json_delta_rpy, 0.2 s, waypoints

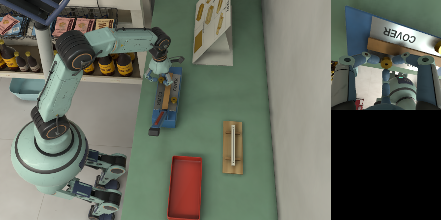R 375 272 79, 0 -1 -100, -29 -96 1, 32, tips 0 -24 133, 21 12 132, -21 12 132. Base. Camera 512 -677 1334, -7 53 -84, 100 8 -4

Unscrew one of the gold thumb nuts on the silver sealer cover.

{"arm": {"position": {"x": -0.9, "y": -0.2, "z": -0.1}, "rotation": {"roll": 0.0, "pitch": 0.0, "yaw": 0.5}, "grip": 0.16, "thumb": {"thumb_x": 0.0, "thumb_y": 6.0, "thumb_z": 0.0}, "index": {"index_x": -4.0, "index_y": -2.0, "index_z": 1.0}, "middle": {"middle_x": 4.0, "middle_y": -2.0, "middle_z": 1.0}}}
